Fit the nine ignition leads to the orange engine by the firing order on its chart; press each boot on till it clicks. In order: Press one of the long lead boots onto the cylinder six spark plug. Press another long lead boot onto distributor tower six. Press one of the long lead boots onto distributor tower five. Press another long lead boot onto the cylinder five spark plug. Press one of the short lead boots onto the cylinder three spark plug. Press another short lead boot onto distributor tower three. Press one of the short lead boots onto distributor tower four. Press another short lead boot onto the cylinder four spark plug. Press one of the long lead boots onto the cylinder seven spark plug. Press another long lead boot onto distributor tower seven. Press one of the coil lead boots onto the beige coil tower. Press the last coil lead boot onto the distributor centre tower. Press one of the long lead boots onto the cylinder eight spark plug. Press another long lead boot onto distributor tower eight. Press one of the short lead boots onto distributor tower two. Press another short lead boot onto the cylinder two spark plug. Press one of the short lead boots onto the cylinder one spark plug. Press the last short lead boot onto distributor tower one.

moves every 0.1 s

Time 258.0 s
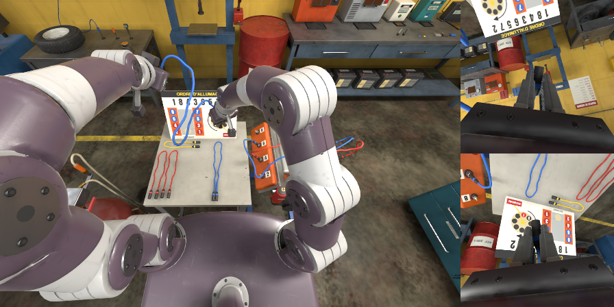C558 R485638375482591536412502452015e522548301 L442585369496559580409465521015e448534256 E500557

R550476486490511496500 L521549494490496488500
R555484485493512497500 L520549494489495489500
R556490485496513498500 L520549493489495489500
R557494485498514499500 L519548493490495489500
R557495485499515500500 L519547493490494490500
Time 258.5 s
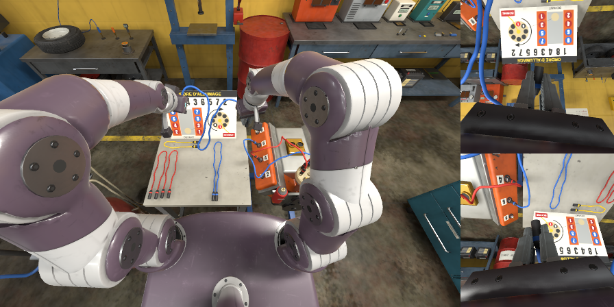C558 R513630368492595529404500473015e533541293 L451611367502574568402488516015e448535267 E500557

R552496486499514500500 L517543494490494492500
R542497489499512499500 L514534495492496494500
R529497492500509499500 L510523496495497495500
R514498495 L505510497
hold
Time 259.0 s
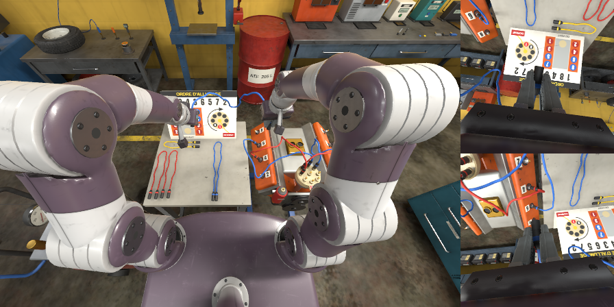C558 R532628363497596529400500491015e539538286 L457627365506581558400500509015e449537277 E500557

hold
hold
hold
hold
hold
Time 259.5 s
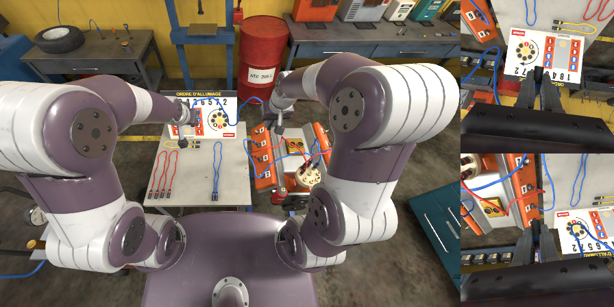C558 R532628363498596529400501491015e539538287 L457627365506581558400500509015e449537277 E500557

hold
hold
L500499498 B500498500
B500491500
B500480500
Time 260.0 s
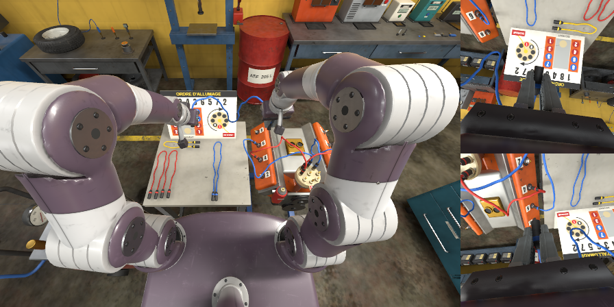C558 R532628363498596529400501491015e540538287 L458627365506581559400501509015e450537277 E500557

R504500498500500501500 B500469501
L507498499500500501500 B500459501
B500450500
B500443500
B500438501
